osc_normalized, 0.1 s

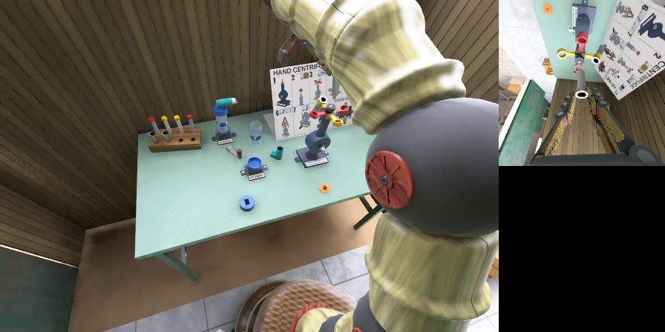R 654 96 397, 37 -60 -71, 80 59 -8, 25. Base. Camera 47 209 714, 57 13 -81, 22 -98 0

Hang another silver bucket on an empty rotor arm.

[0.020, -0.058, -0.076, -0.008, -0.053, -0.077, 0.70, 0.000, 0.000, 0.000]
